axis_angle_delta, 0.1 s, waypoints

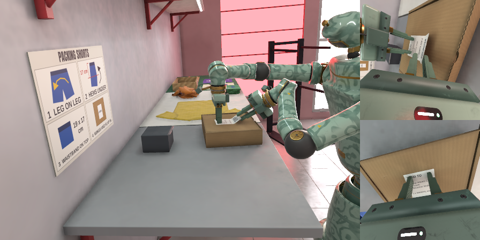R 657 -74 77, 1 0 -100, 9 -100 0, 37. L 562 -54 94, 79 -27 -55, -58 -6 -81, 14. Base. Camera 690 1085 435, 12 -95 -29, -99 -10 -7

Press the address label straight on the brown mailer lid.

right position: 0.0 0.0 -0.4; rotation: 0.46 0.88 0.11 0.7
left position: -1.1 0.7 1.0; rotation: 0.56 -0.82 0.08 0.8
base: 0.0 0.1 0.0
